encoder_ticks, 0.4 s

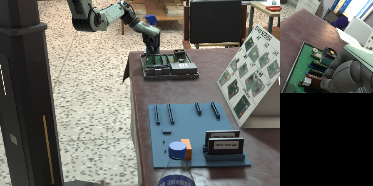R joints -24 19 73 -44 -83 84, 653 94 839, 11 -8 -99, 53 -84 13, 0, tips 18 49 148, 22 62 150, 8 54 76, -14 51 67. Torso joints 730. Base. Camera -669 -1157 1398, 64 66 -40, 71 -70 -2
1778,2264,2880,1553,1101,3004,0,18,49,148,22,62,150,8,54,76,-14,51,67,730,0,0,2048

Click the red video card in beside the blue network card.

1778,2260,2897,1556,1089,2993,0,25,89,127,31,21,125,8,53,76,-14,51,67,730,0,0,2048
